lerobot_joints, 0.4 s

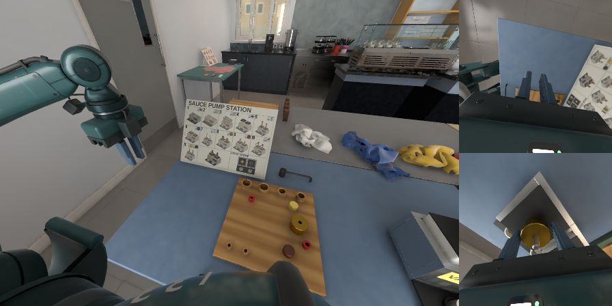R joints 116 77 -116 93 -84 89 -45, 425 -470 171, 0 0 -100, 87 -50 -1, 61. L joints 119 83 -98 124 106 -106 -49, 327 352 260, 0 0 -100, 100 -4 0, 17. Torso joints 360. Base. Camera 111 26 519, 74 24 -63, 30 -95 0
{"right_j1.pos": 115.9, "right_j2.pos": 77.4, "right_j3.pos": -116.5, "right_j4.pos": 93.4, "right_j5.pos": -84.3, "right_j6.pos": 88.7, "right_j7.pos": -45.5, "right_grip.pos": 55, "left_j1.pos": 119.5, "left_j2.pos": 82.6, "left_j3.pos": -97.7, "left_j4.pos": 123.6, "left_j5.pos": 105.5, "left_j6.pos": -105.6, "left_j7.pos": -49.3, "left_grip.pos": 16, "t1.pos": 359.9, "forward.pos": 0.0, "left.pos": 0.0, "turn_left.pos": 0.0}

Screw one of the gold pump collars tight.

{"right_j1.pos": 114.9, "right_j2.pos": 77.5, "right_j3.pos": -115.3, "right_j4.pos": 93.6, "right_j5.pos": -84.8, "right_j6.pos": 88.9, "right_j7.pos": -92.6, "right_grip.pos": 55, "left_j1.pos": 119.3, "left_j2.pos": 82.7, "left_j3.pos": -97.8, "left_j4.pos": 123.7, "left_j5.pos": 105.3, "left_j6.pos": -105.4, "left_j7.pos": -49.4, "left_grip.pos": 16, "t1.pos": 361.7, "forward.pos": 0.0, "left.pos": -0.2, "turn_left.pos": 0.0}
